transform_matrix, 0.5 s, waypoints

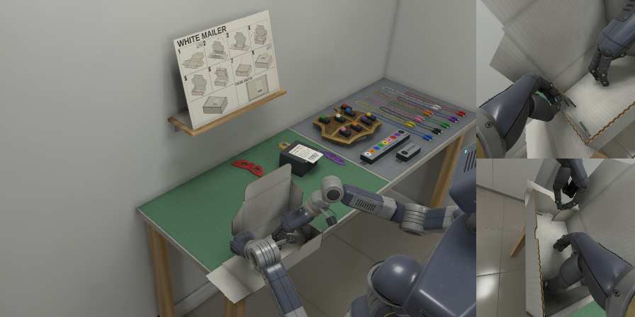R 536 57 778, 1 1 -100, 50 87 1, 77, tips 15 -2 124, 24 90 126, 6 91 125, -10 41 65, -21 39 58. L 565 219 809, 22 -15 -96, -95 20 -24, 0, tips 16 -44 120, 23 -55 124, 5 -54 123, -10 -40 63, -21 -40 57. Base. Camera -263 921 1952, 64 -51 -58, -62 -78 1
right matrix: -0.868 0.496 0.009 0.536 0.496 0.868 0.011 0.057 -0.002 0.014 -1.000 0.778; gripper: 0.077; thumb: 0.015 -0.002 0.124; index: 0.024 0.090 0.126; middle: 0.006 0.091 0.125; ring: -0.010 0.041 0.065; little: -0.021 0.039 0.058
left matrix: -0.226 -0.950 0.216 0.565 -0.969 0.195 -0.154 0.219 0.104 -0.244 -0.964 0.809; gripper: 0.000; thumb: 0.016 -0.044 0.120; index: 0.023 -0.055 0.124; middle: 0.005 -0.054 0.123; ring: -0.010 -0.040 0.063; little: -0.021 -0.040 0.057
base: 0.000 0.000 0.000

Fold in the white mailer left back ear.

right matrix: -0.868 0.496 0.009 0.535 0.496 0.868 0.014 0.055 -0.001 0.016 -1.000 0.761; gripper: 0.076; thumb: 0.015 0.001 0.125; index: 0.024 0.092 0.126; middle: 0.007 0.092 0.125; ring: -0.010 0.041 0.064
left matrix: -0.100 -0.851 0.515 0.589 -0.994 0.070 -0.078 0.187 0.030 -0.520 -0.854 0.814; gripper: 0.016; thumb: 0.015 -0.032 0.124; index: 0.024 -0.064 0.127; middle: 0.006 -0.061 0.126; ring: -0.010 -0.040 0.066; little: -0.021 -0.039 0.060
